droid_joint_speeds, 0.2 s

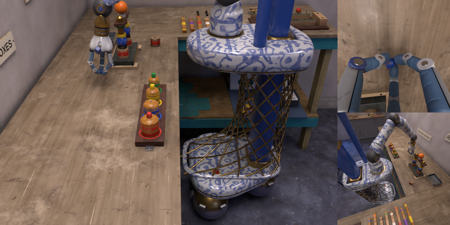R joints -36 48 -21 89 29 38 28, 577 222 906, 14 10 -99, 89 -45 7, 11, tips 0 -16 146, 8 5 144, -13 8 146. Torso joints 591. Base. Camera 252 1452 1517, 4 -83 -55, -100 -3 -2

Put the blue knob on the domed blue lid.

[0.38, -0.40, 0.54, 0.76, 0.44, -1.08, -0.68, 1.00, 0.000, 0.000, 0.000, 0.000, 0.000, 0.000, -0.005, -0.004, 0.002, 0.000, 0.000, 0.000, 0.00]
